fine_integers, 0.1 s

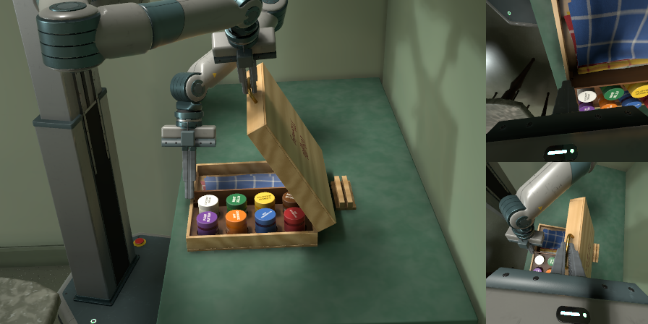R 481 -235 1133, -7 47 -88, 97 24 4, 8. L 328 -286 861, 3 -38 -93, 97 22 -6, 0. Base. Camera 811 -1515 1751, -23 82 -52, 97 24 -5
48067,-23453,113306,-16821,-21681,-4710,765,32837,-28624,86096,17610,22381,-4057,0,0,0,0

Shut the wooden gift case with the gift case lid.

48161,-23653,113625,-16939,-21647,-4737,577,33032,-28626,86097,17573,22408,-4017,0,-1,4,0
